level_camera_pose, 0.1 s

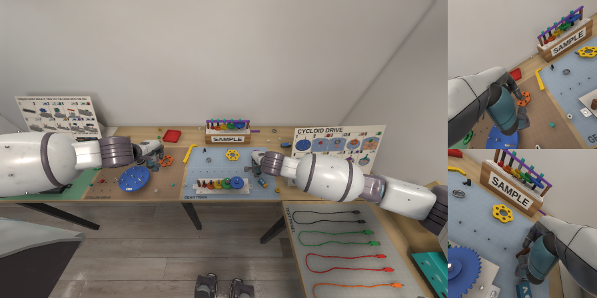R 166 689 437, 0 100 0, 0 0 100, 10, tips 24 36 133, 26 79 135, 9 55 92. L -292 561 391, 0 100 1, 1 1 -100, 10, tips 24 -37 133, 26 -80 135, 9 -54 93. Base. Head 9 50. Camera 711, 0 76 64, 100 0 0
R542672359500600500500500600010t500500500i500500500m500500500 L427640348500600501501501400010t500500500i500500500m500500500 B500500500 E500500

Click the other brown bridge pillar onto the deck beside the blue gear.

R542672359500600500500500600008t500503500i500497500 Lt500501500i500499500
